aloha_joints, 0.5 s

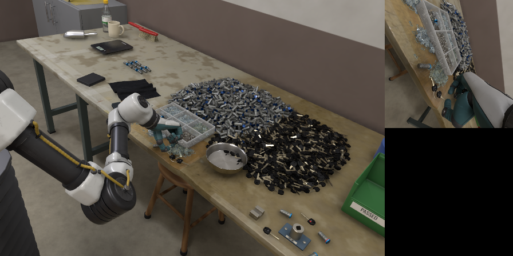R joints 3 42 106 -2 -87 30, 398 -535 57, -29 -40 -87, 84 -54 -4, 4, tips 18 33 106, 18 61 108, 6 43 74, -10 40 66, -21 39 59. Torso joints 241. Camera -418 -544 715, 82 -5 -56, 1 -99 10
[0.056, 0.725, 1.856, -0.029, -1.525, 0.530, 0.04, 0.018, 0.033, 0.106, 0.018, 0.061, 0.108, 0.006, 0.043, 0.074, -0.010, 0.040, 0.066, -0.021, 0.039, 0.059, 0.241]

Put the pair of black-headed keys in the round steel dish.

[0.056, 0.692, 1.823, -0.061, -1.489, 0.524, 0.05, 0.018, 0.033, 0.107, 0.018, 0.061, 0.108, 0.006, 0.043, 0.074, -0.010, 0.040, 0.066, -0.021, 0.039, 0.059, 0.241]
